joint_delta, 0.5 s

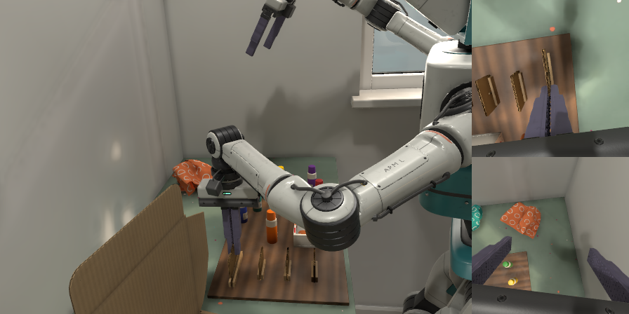R joints 118 26 -83 61 -94 95 -146, 642 -210 441, 50 0 -87, 0 -100 0, 128. L joints 61 49 -56 90 -109 100 -40, 500 319 72, 0 0 -100, 96 29 0, 3. Torso joints 353. Base. Camera 94 1050 631, 43 -82 -37, -90 -44 -7

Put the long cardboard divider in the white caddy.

R500500500501500500500500 L664498379608629531661497 B500500500
